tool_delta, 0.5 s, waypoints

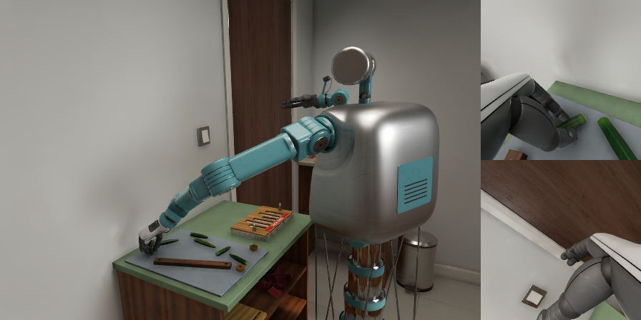R 208 108 1525, -98 3 -17, -16 23 96, 96, tips 15 -12 123, 21 106 124, 4 106 125. L -352 591 1131, -15 94 31, 90 0 44, 6, tips 16 -31 125, 16 -59 126, 6 -44 74. Base. Camera 615, -1 23 97, 100 4 0

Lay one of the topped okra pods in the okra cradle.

R499500500500500500500 L505518485500500500494t500497499i501505498m500500495 B499500500
